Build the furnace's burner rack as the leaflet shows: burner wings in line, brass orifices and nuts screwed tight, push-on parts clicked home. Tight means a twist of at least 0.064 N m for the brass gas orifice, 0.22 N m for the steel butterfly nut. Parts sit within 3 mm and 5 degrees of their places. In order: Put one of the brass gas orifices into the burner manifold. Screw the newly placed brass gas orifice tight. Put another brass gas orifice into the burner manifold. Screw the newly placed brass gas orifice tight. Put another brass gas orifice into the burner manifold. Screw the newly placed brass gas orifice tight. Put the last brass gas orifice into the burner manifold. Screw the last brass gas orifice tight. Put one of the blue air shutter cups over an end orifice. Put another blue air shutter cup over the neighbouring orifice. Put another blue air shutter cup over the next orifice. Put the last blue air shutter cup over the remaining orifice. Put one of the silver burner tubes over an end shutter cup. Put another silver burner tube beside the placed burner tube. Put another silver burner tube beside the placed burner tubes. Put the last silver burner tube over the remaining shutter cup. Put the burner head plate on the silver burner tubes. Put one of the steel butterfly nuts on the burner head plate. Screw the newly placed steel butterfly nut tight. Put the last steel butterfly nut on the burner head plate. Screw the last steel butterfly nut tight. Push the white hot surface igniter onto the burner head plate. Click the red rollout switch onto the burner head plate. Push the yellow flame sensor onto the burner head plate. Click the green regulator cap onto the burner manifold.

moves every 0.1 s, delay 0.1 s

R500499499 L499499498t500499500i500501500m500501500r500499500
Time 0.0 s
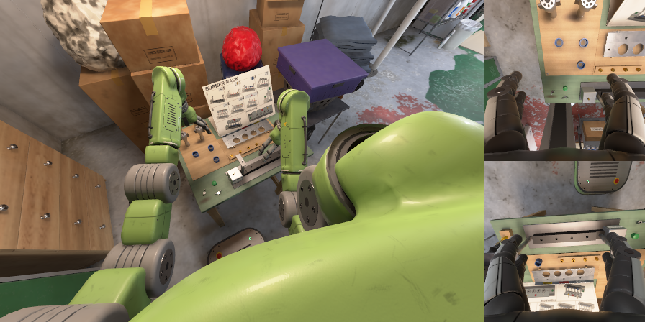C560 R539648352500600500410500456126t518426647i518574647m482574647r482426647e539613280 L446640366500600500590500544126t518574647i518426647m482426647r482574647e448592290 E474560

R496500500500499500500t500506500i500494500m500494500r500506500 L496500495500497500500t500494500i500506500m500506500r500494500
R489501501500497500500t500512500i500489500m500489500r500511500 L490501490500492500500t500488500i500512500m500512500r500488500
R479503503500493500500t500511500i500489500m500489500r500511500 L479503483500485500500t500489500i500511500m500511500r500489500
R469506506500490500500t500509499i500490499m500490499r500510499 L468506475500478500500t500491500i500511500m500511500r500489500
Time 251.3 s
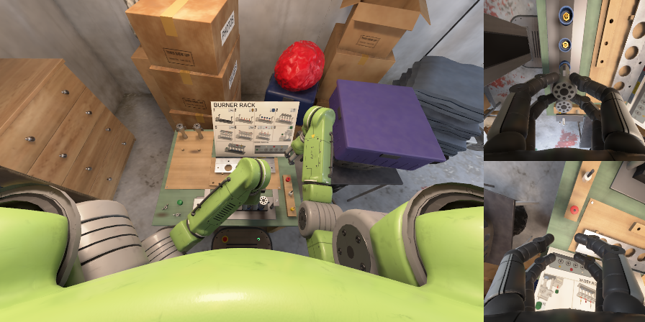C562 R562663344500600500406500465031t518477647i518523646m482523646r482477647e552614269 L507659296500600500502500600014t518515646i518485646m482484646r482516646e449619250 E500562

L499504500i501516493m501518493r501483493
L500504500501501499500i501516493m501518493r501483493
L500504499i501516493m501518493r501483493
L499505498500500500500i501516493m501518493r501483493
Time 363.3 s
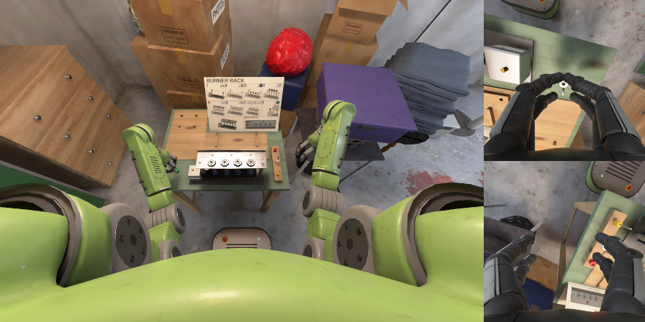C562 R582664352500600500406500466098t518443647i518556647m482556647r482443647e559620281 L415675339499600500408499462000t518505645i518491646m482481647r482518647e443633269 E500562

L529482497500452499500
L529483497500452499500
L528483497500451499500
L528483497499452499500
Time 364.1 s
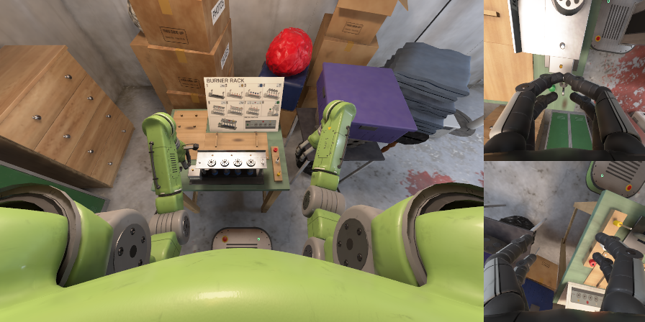C562 R582664352500600500406500466098t518443647i518556647m482556647r482443647e559620281 L439660337499600500528500404000t518505645i518491646m482481647r482518647e449625265 E500562

L518489498500469499500
L511493498500480499500
L506495498500488499500
L503497499500493499500
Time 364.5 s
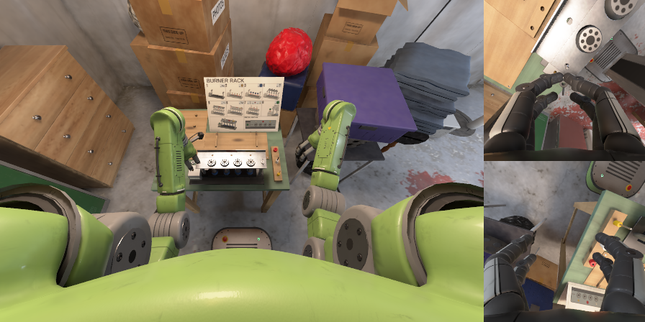C562 R582664352500600500406500466098t518443647i518556647m482556647r482443647e559620281 L446656336500600500564500424000t518505645i518491646m482481647r482518647e450621264 E500562

L501499499500497500500
L500499499
hold
hold
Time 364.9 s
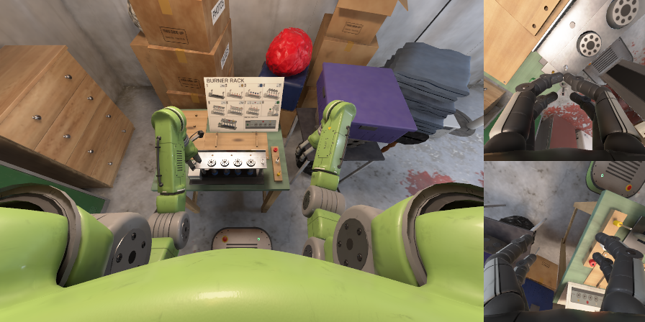C562 R582664352500600500406500466098t518443647i518556647m482556647r482443647e559620281 L447655336500600500568500426000t518505645i518491646m482481647r482518647e450621264 E500562

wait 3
L501500500
L503500501
L504500501
L505501502
L505501502e501499503
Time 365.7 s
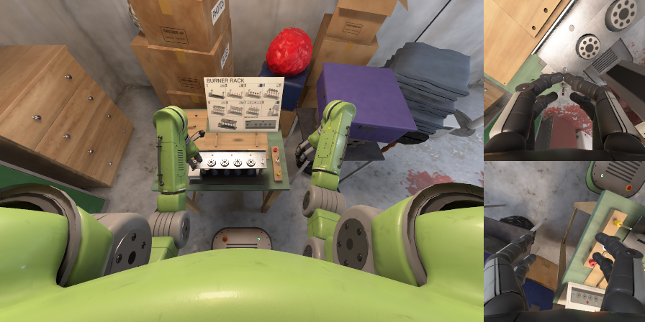C562 R582664352500600500406500466098t518443647i518556647m482556647r482443647e559620281 L449656337500600500568500426000t518505645i518491646m482481647r482518647e450621265 E500562

L504501501e501498502
L504501501e501500502
L503501501e501501503
L502501501e500501503
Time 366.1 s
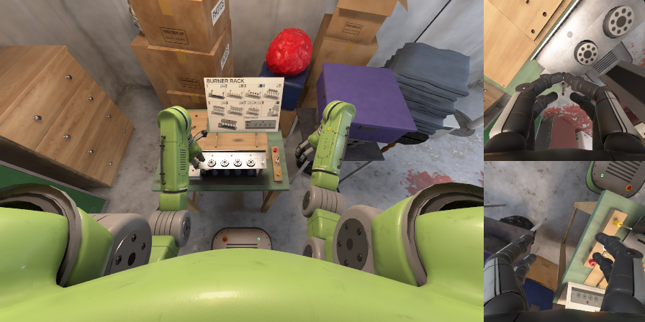C562 R582665352500600500406500465098t518443647i518556647m482556647r482443647e559621281 L451657338500600500568500426000t518505645i518491646m482481647r482518647e451621266 E500562

L502502501e500502502
L501503500e500502500
L500504499
L499504498
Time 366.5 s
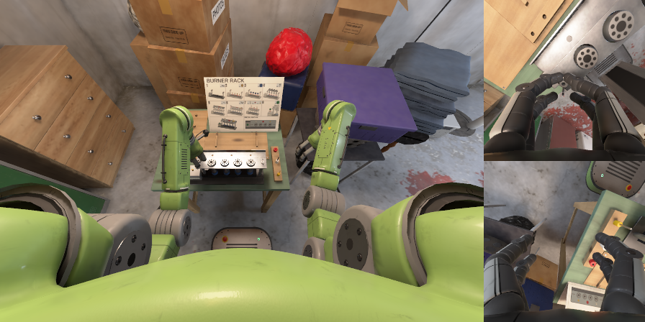C562 R582664352500600500406500466098t518443647i518556647m482556647r482443647e559620281 L451658339500600500568500426000t518505645i518491646m482481647r482518647e451622266 E500562

L499504499
L499504499
L500503499
L500502499
